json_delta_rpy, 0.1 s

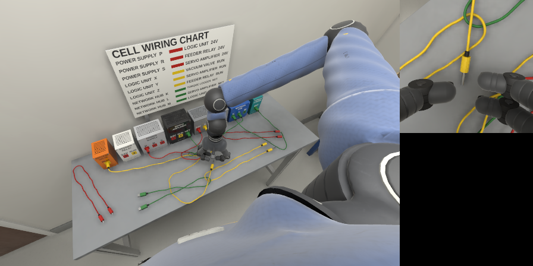R 481 -284 77, 0 0 -100, 61 79 0, 22, tips 0 -23 158, 15 21 160, -15 21 160. Base. Head -26 52. Camera 124 -41 830, 56 -27 -79, -44 -90 0

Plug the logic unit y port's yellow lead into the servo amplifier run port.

{"arm": {"position": {"x": -1.9, "y": 1.8, "z": -5.2}, "rotation": {"roll": 0.2, "pitch": -0.1, "yaw": -0.3}}}
